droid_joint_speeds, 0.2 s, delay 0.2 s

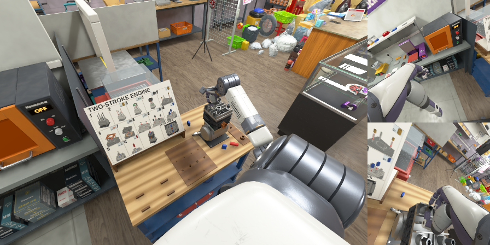R joints 5 40 26 87 31 -72 6, 487 -617 242, -1 -1 -100, 88 -48 0, 10, tips 17 29 107, 18 65 108, 6 43 74, -10 40 66, -22 39 59. L joints -13 67 52 118 85 -95 16, 395 466 515, 0 -17 -98, -100 -1 0, 96, tips 15 12 123, 21 -106 124, 4 -106 125, -13 -107 122, -28 -104 102. Torso joints 904. Base. Head -44 47. Camera 107 -56 816, 49 -47 -73, -70 -72 0

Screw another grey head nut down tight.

[0.01, -0.01, 0.01, -0.01, 0.00, 0.01, 0.01, 0.91, -0.002, 0.014, 0.000, 0.000, -0.012, 0.000, 0.000, 0.000, 0.000, 0.000, 0.000, 0.000, 0.000, 0.000, 0.000, 0.00, 0.01, -0.01, 0.00, 0.00, 0.01, 0.01, 0.00, 0.000, 0.000, 0.000, 0.000, 0.000, 0.000, 0.000, 0.000, 0.000, 0.000, 0.000, 0.000, 0.000, 0.000, 0.000, 0.000, 0.000, 0.000, 0.00, 0.00, 0.00]
